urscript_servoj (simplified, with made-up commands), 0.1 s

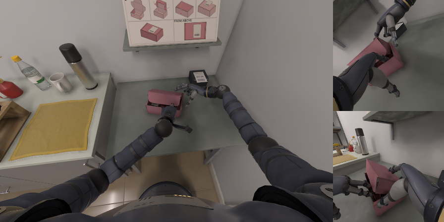R joints 34 26 -27 65 101 -57 -30, 612 -117 126, -15 74 -66, 84 44 30, 96, tips 15 -12 123, 24 105 125, 6 107 125, -10 40 66, -21 39 60. L joints 19 7 -54 100 -18 -66 46, 508 -57 73, 29 -7 -96, -93 23 -29, 96, tips 15 12 123, 24 -105 124, 6 -107 125, -10 -41 66, -21 -39 59. Torso joints 770. Base. Head -3 54. Camera 122 -4 672, 59 -3 -81, -5 -100 0
right: servoj([0.5983, 0.4458, -0.4654, 1.1292, 1.7624, -1.0005, -0.5194])
right: rq_move(0)
right: set_thumb([0.015, -0.012, 0.123])
right: set_index([0.024, 0.105, 0.125])
right: set_middle([0.006, 0.107, 0.125])
right: set_ring([-0.010, 0.040, 0.066])
right: set_little([-0.021, 0.039, 0.060])
left: servoj([0.3354, 0.1142, -0.9386, 1.7461, -0.3061, -1.1498, 0.8104])
left: rq_move(0)
left: set_thumb([0.015, 0.012, 0.123])
left: set_index([0.024, -0.105, 0.124])
left: set_middle([0.006, -0.107, 0.125])
left: set_ring([-0.010, -0.041, 0.066])
left: set_little([-0.021, -0.039, 0.059])
set_torso([0.770])
set_base([0.000, 0.000, 0.0000])
set_head([-0.0525, 0.9427])

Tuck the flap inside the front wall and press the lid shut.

right: servoj([0.5733, 0.4474, -0.4645, 1.1477, 1.7673, -1.0024, -0.5191])
right: set_thumb([0.016, -0.012, 0.123])
right: set_index([0.024, 0.106, 0.125])
right: set_middle([0.006, 0.106, 0.125])
right: set_ring([-0.010, 0.041, 0.065])
left: servoj([0.3339, 0.1141, -0.9397, 1.7405, -0.3101, -1.1436, 0.8133])
left: set_index([0.024, -0.106, 0.124])
left: set_ring([-0.010, -0.041, 0.067])
set_base([0.000, 0.000, -0.0003])
set_head([-0.0544, 0.9434])
